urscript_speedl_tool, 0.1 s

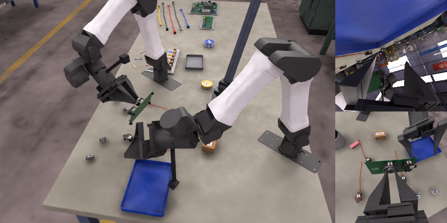R -114 539 658, 61 67 -42, -40 -19 -90, 18. L -103 612 490, -86 39 33, -51 -58 -64, 75. Camera 676, -1 67 74, 100 1 0

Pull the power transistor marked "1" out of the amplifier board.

speedl(in_tool([-0.027, -0.019, -0.035, -0.29, 0.61, 0.97]), a=5) # right
rq_move(210) # right
speedl(in_tool([-0.207, -0.090, 0.033, -0.10, -0.79, 1.02]), a=5) # left
rq_move(0) # left
